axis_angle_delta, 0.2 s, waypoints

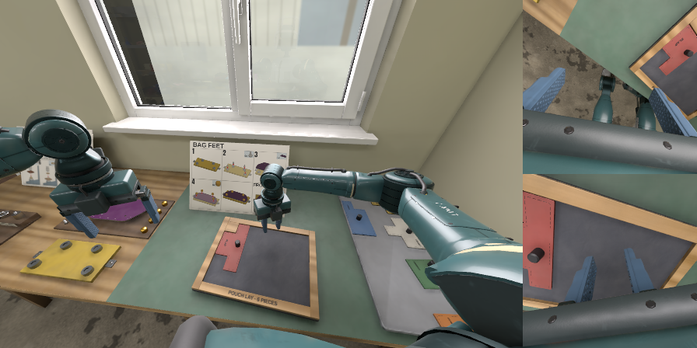R 464 -179 82, -5 1 -100, 0 -100 -1, 38. L 437 181 274, 0 0 -100, 0 -100 0, 110. Base. Head -18 36. Camera 112 -27 586, 77 -25 -59, -31 -95 0

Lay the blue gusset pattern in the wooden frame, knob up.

right position: -0.5 -6.3 0.0; rotation: -0.01 -0.70 0.72 5.9
left position: 0.0 0.0 0.0
base: 0.0 0.0 0.0
